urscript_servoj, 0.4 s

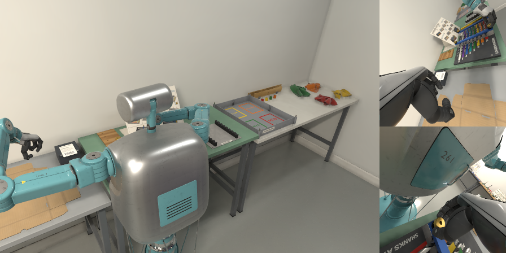R joints 89 46 -86 132 105 -63 -39, 285 -78 86, 0 0 -100, -51 86 0, 23, tips 15 26 124, 24 63 125, 6 65 125. L joints 92 95 -62 109 115 -78 -28, 401 419 228, 0 1 -100, -71 71 1, 16, tips 17 -25 106, 17 -69 108, 6 -43 74. Torso joints 270. Base. Camera -764 427 970, 70 -51 -50, -57 -82 5
servoj([1.5476, 0.7962, -1.4944, 2.3094, 1.8311, -1.0925, -0.6841]) # right
rq_move(194) # right
set_thumb([0.015, 0.026, 0.124]) # right
set_index([0.024, 0.063, 0.125]) # right
set_middle([0.006, 0.065, 0.125]) # right
servoj([1.6128, 1.6505, -1.0850, 1.8938, 2.0052, -1.3529, -0.4970]) # left
rq_move(212) # left
set_thumb([0.017, -0.025, 0.106]) # left
set_index([0.017, -0.069, 0.108]) # left
set_middle([0.006, -0.043, 0.074]) # left
set_torso([0.270])
set_base([0.000, 0.000, 0.0000])

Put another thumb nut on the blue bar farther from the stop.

servoj([1.5462, 0.7963, -1.4958, 2.3099, 1.8284, -1.0918, -0.6837]) # right
rq_move(175) # right
set_thumb([0.015, 0.024, 0.124]) # right
set_index([0.024, 0.069, 0.125]) # right
set_middle([0.006, 0.069, 0.125]) # right
rq_move(213) # left
set_base([0.000, 0.000, -0.0001])
